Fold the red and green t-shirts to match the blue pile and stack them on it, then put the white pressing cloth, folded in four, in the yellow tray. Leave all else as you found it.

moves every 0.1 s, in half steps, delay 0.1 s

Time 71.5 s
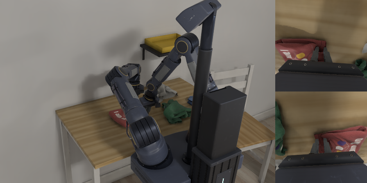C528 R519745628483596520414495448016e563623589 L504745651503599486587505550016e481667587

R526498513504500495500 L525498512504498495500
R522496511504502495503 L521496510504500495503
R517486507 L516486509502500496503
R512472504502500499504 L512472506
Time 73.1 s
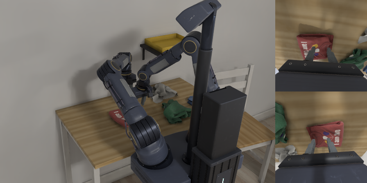C528 R506725619487597522414500449040e567618575 L490725644507599489586499551040e471654575

hold
hold
hold
hold
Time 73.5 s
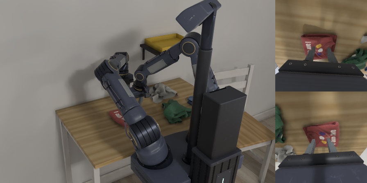C528 R504724617487597522414500449040e565619574 L488724643507599488586499551040e470653573

R503498501
hold
hold
hold
R479508483501498494503 L475510478502496499500
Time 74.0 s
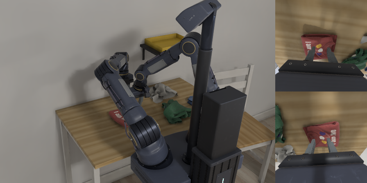C528 R504724617487597522414500449040e566618574 L488724643507599488586500551040e470653573

R455518470502496492504 L452520458504492495504
R446526464500494490500 L443524452504490492500
R452526470500494490506 L450524459504490492506e450502452
R464526476500494490500 L462526470504492492500
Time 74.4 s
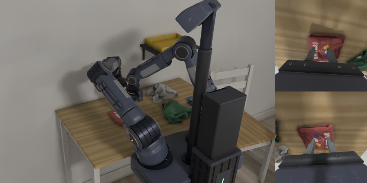C528 R495728612492597522416505447042e557622572 L479728635512599491583495555040e462651566

R472528481500494490500 L468528476504492492500
R480532485502498492500 L477530482505494494500
R485534489504500495500 L483534485504498495500
R490532492505500497500 L489534491504500495500
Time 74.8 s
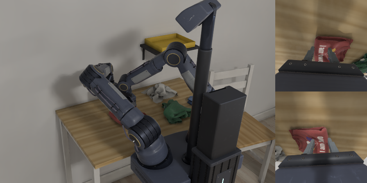C528 R489735608499597523418512445046e548629570 L472735630517598496580489559046e455653559

R494530495504502495500 L494532495504498495500
R498528497 L498526497
R502524499 L502522499
R503522501 L503520501
